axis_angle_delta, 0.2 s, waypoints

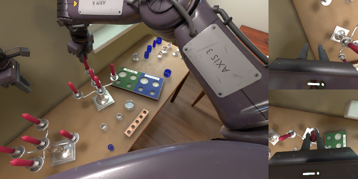R 627 113 1083, 16 21 -96, 78 -62 0, 17. L 522 350 1071, 0 0 -100, -97 -25 0, 30. Base. Camera 124 -14 1504, 54 -13 -83, -24 -97 0

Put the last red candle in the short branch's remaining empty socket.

right position: 0.0 0.0 -1.5; rotation: -0.77 0.60 -0.24 0.5; gripper: 0.8
left position: 0.1 0.0 -0.1; rotation: 0.03 1.00 0.06 0.1
base: 0.0 0.0 0.0
